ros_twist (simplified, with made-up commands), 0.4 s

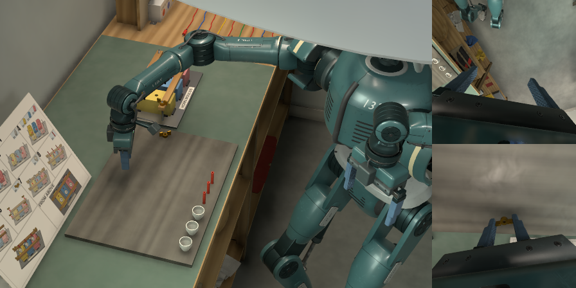R 554 -374 74, 0 0 -100, 57 82 0, 35. L 323 263 345, 0 0 -100, 0 100 0, 110. Base. Camera 1153 849 1336, -44 -60 -66, -82 57 4

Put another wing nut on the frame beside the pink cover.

right_twist: {linear: {x: -0.171, y: -0.197, z: 0.024}, angular: {x: 0.00, y: 0.00, z: -0.39}}
right_gripper: {position: 0.000}
left_twist: {linear: {x: 0.000, y: 0.000, z: 0.000}, angular: {x: 0.00, y: 0.00, z: 0.00}}
left_gripper: {position: 0.110}
cmd_vel: {linear: {x: 0.000, y: 0.000}, angular: {z: 0.000}}
